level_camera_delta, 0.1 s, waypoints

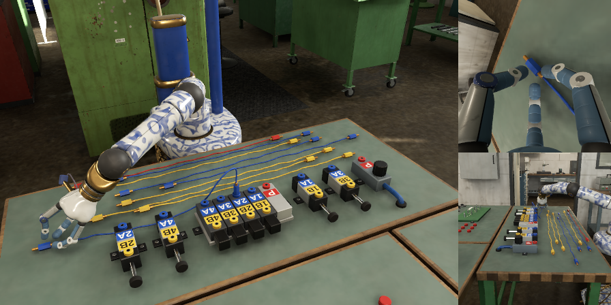R -464 670 696, -68 69 -26, 64 73 25, 22, tips 0 -19 147, 17 9 147, -16 10 147. Base. Camera 701, -2 53 85, 100 3 0

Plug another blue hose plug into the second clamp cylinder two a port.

R493517497499499500499t500500500i500500500m500500500 B500500500
